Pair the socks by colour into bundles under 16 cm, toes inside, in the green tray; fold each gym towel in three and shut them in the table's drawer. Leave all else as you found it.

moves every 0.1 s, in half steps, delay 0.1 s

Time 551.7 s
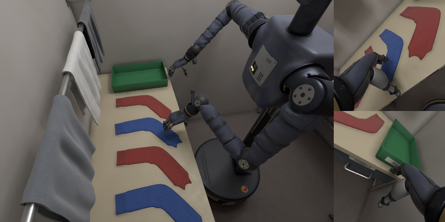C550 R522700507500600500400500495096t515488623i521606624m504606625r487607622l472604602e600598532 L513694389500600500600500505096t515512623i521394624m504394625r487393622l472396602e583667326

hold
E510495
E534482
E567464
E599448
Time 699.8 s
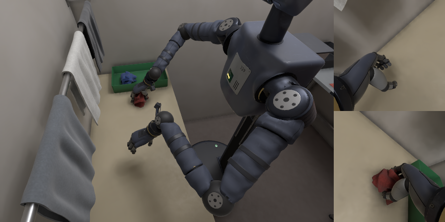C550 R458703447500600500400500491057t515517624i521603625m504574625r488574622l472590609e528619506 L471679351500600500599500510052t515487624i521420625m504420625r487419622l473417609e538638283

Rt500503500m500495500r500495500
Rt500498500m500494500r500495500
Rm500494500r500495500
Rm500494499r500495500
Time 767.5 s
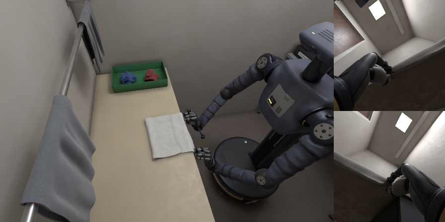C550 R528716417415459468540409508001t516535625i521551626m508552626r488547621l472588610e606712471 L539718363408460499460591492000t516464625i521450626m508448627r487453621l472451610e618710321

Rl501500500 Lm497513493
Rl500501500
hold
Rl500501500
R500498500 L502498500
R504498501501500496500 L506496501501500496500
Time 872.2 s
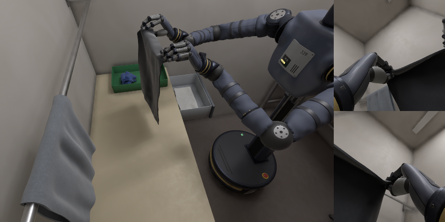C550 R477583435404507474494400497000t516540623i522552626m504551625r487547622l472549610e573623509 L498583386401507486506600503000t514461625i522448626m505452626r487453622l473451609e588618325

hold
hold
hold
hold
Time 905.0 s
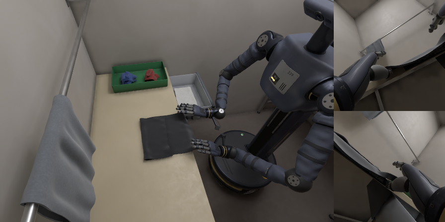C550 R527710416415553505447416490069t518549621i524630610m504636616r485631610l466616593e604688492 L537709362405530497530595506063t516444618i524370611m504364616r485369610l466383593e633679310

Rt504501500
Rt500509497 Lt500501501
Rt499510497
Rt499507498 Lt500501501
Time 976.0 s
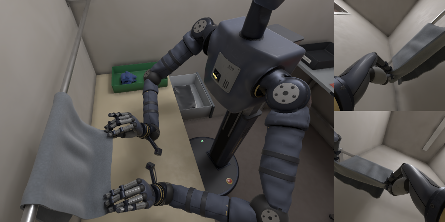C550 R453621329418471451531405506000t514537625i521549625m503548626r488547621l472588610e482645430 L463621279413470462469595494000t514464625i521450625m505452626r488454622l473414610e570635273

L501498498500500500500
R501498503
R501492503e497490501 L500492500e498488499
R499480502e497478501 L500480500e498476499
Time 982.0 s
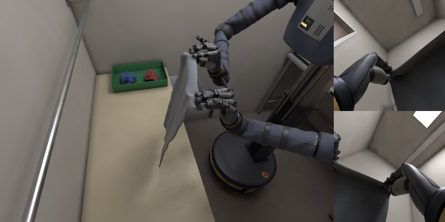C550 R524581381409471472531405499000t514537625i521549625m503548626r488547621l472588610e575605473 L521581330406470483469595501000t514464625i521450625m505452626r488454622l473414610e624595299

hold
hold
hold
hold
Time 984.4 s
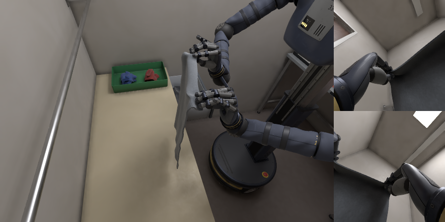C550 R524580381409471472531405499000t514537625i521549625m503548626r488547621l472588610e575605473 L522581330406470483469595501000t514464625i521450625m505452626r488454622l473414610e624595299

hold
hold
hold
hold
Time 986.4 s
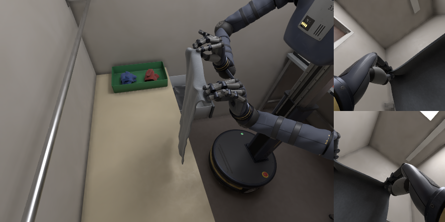C550 R528578387407480469521402499000t514537625i521549625m503548626r488547621l472588610e576605481 L528578336404479482478598502000t514464625i521450625m505452626r488454622l473414610e629594296

R522484535501496486500 L539484532499496486500
R522482533501496486500 L539484532501496486500
R522484535501498486500 L539484530501498484500
R522484535501498486500 L539484530501498484500e512492490
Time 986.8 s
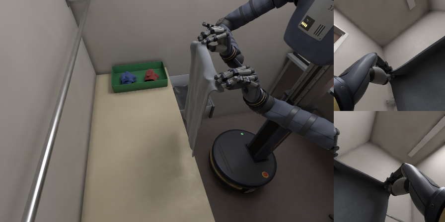C550 R533575394406491467510401499000t514537625i521549625m503548626r488547621l472588610e579605490 L537575343403490480490599501000t514464625i521451625m505452626r488454622l473414610e633593293

R522484535499496486500 L539482532501496486500e505494495
R522484535499496484500 L537482529499496486500
R520484534501498484500 L537486529499498486500
R518486532500498488500e504488531 L534486527500498488500
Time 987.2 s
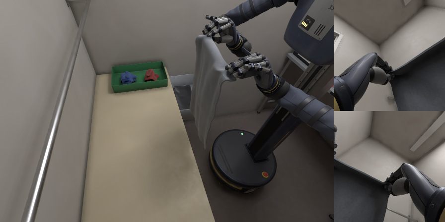C550 R538572401407503464498400499000t514537625i521549625m503548626r488547621l472588610e581604499 L545572350403502478502600501000t514464625i521451625m505452626r488454622l473414610e635592292

R515488527500498490500 L528486522500496488500
R510490520501500492500 L520490514500498492500
R506494513 L513496508501498496500
R500498508500502498500 L506498501500498498500
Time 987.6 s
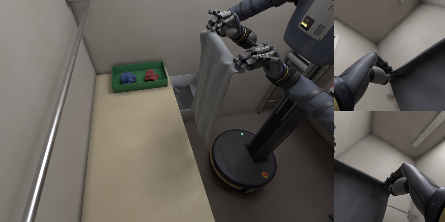C550 R541570406408510462491400498000t514537625i522549625m503548626r488547621l472588610e582602504 L551570355403509477509600502000t514464625i521451625m505452626r488454622l473414610e635594293

hold
hold
hold
hold
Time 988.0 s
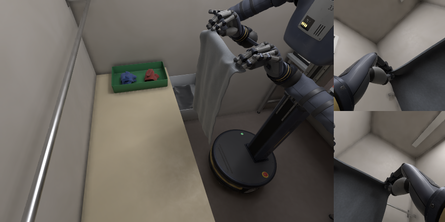C550 R541570406408510463490401498000t514537625i522549625m503548626r488547621l472588610e583602505 L551570355403510476510599502000t514464625i521451625m505452626r488454622l473414610e635594294

hold
hold
L501500496
hold
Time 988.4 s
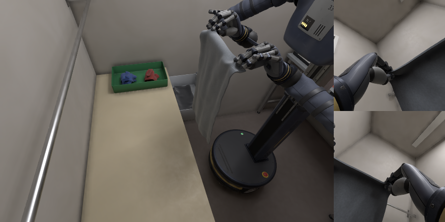C550 R541570406408510463490401498000t514537625i522549625m503548626r488547621l472588610e583602505 L551570355403510476510600502000t514464625i521451625m505452626r488454622l473414610e635594294

hold
hold
hold
hold
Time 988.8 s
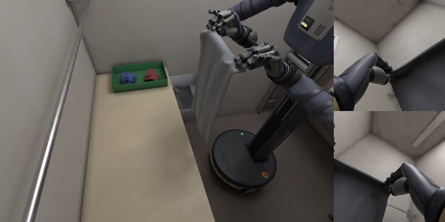C550 R541570406408510463490401498000t514537625i522549625m503548626r488547621l472588610e583602505 L551570355403510476510600502000t514464625i521451625m505452626r488454622l473414610e635594294

hold
hold
hold
hold
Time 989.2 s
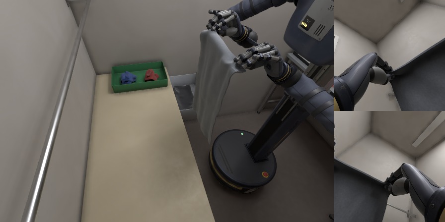C550 R541570406408510463490401498000t514537625i522549625m503548626r488547621l472588610e583602505 L551570355403510476510600502000t514464625i521451625m505452626r488454622l473414610e635594294

hold
hold
hold
hold
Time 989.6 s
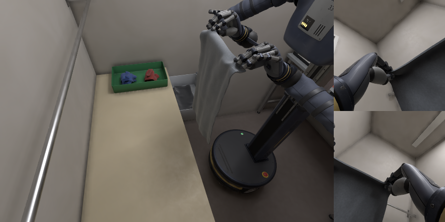C550 R541570406408510463490401498000t514537625i522549625m503548626r488547621l472588610e583602505 L551570355403510476510600502000t514464625i521451625m505452626r488454622l473414610e635594294

hold
hold
hold
hold
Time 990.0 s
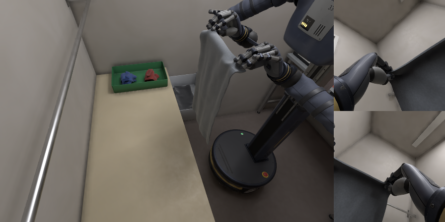C550 R541570406408510463490401498000t514537625i522549625m503548626r488547621l472588610e583602505 L551570355403510476510600502000t514464625i521451625m505452626r488454622l473414610e635594294

hold
hold
hold
hold
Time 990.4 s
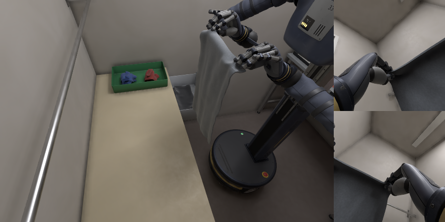C550 R541570406408510463490401498000t514537625i522549625m503548626r488547621l472588610e583602505 L551570355403510476510600502000t514464625i521451625m505452626r488454622l473414610e635594294

hold
hold
hold
hold
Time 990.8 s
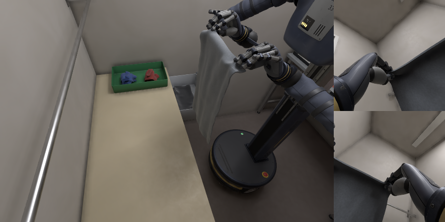C550 R541570406408510463490401498000t514537625i522549625m503548626r488547621l472588610e583602505 L551570355403510476510600502000t514464625i521451625m505452626r488454622l473414610e635594294

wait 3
R497504504 L501504496
R497512504e500512502 L501514496e498508498
R498524502e498524502 L501524496e498520498
R498530502e498532500 L499532496e500532498
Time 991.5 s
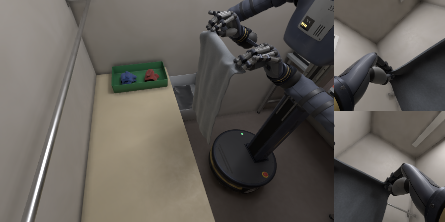C550 R541571406408510463490401498000t514537625i522549625m503548626r488547621l472588610e583603505 L551571355403510476510600502000t514464625i521451625m505452626r488454622l473414610e635595294

R497538504e500536502 L498538498e502536498
R497546504e504540503 L500546498e502540498
R497546504e504542503 L501548496e504540499
R500544502e502540502 L501544496e504540499
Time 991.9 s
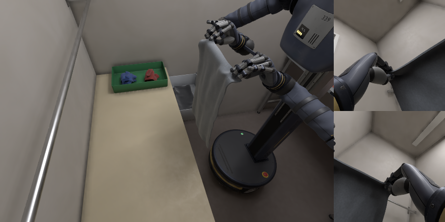C550 R541580406408510463490401498000t514537625i522549625m503548626r488547621l472588610e583612505 L551580355403510476510600502000t514464625i521451625m505452626r488454622l473414610e635603294

R500540502e500538502 L501540496e502538498
R497538504e500538502 L499540496e500538498
R497540504e500540502 L498540498e500540498
R497538504e500540502 L500538498e500538498
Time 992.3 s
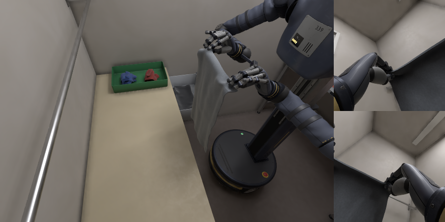C550 R542590406408510463490401498000t514537625i522549625m503548626r488547621l472588610e583621505 L551590355403510476510600502000t514464625i521451625m505452626r488454622l473414610e635612294

R497538504e500540500 L501538496e502538498
R498538502e500538500 L501538496e502538498
R498536502e500538500 L501538496e502536498
R497538504e500538502 L501540496e502536498
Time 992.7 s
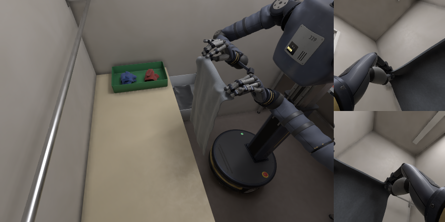C550 R541598406408510463490401498000t514537625i522549625m503548626r488547621l472588610e583630505 L551598355403510476510600502000t514464625i521451625m505452626r488454622l473414610e635621294

R497540504e500538502 L499540496e500538498
R497542504e500540502 L498540498e500540498
R497540504e500540502 L500538498e500538498
R500540502e500540502 L501540496e502538498
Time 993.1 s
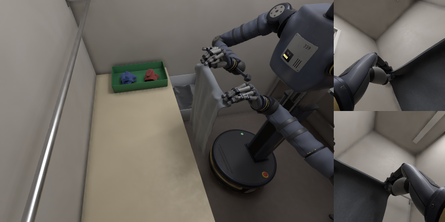C550 R541607406408510463490401498000t514537625i522549625m503548626r488547621l472588610e583638505 L551607355403510476510600502000t514464625i521451625m505452626r488454622l473414610e635630294

R500536502e500538500 L501538496e502538498
R497536504e500538502 L501538496e502538498
R497538504e500538502 L499538496e500538498
R497542504e500540502 L498540498e500538498
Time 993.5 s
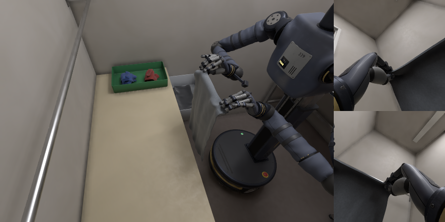C550 R541616406408510463490401498000t514537625i522549625m503548626r488547621l472588610e583647505 L551616355403510476510600502000t514464625i521451625m505452626r488454622l473414610e635639294

R498542502e500540500 L501540496e502538498
R498540502e500538500 L501540496e502538498
R497536504e500536502 L501536496e500536498
R497536504e500538502 L500536498e500536498
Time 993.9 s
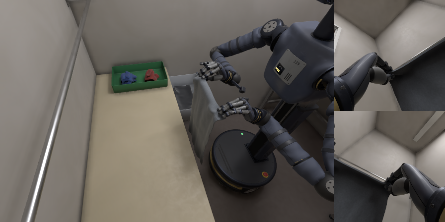C550 R541625406408510463490401498000t514537625i522549625m503548626r488547621l472588610e583656505 L551625355403510476510600502000t514464625i521451625m505452626r488454622l473414610e635648294

R497536504e500538502 L498536498e500538498
R497532504e498536500 L499532496e500536498
R498522502e494530499 L501524496e499530496
R500514502e496518499 L501516496e498518498
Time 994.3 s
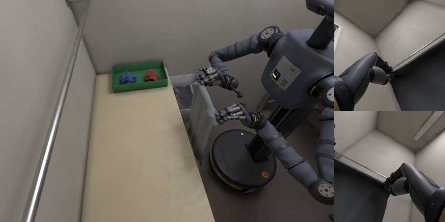C550 R541633406408510463490401498000t514537625i522549625m503548626r488547621l472588610e583665505 L551633355403510476510600502000t514464625i521451625m505452626r488454622l473414610e635656294

Re500506502 Le500506498
hold
hold
hold
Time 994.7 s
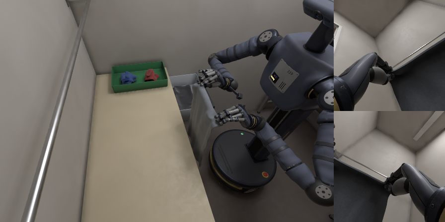C550 R542635406408510463490401498000t514537625i522549625m503548626r488547621l472588610e582667505 L551635355403510476510600502000t514464625i521451625m505452626r488454622l473414610e634659293

hold
R491502502500500498500 L494502497500500498500
R484502499501500496500 L487502495501500494500
R470504496501502492500 L473504493502498490500
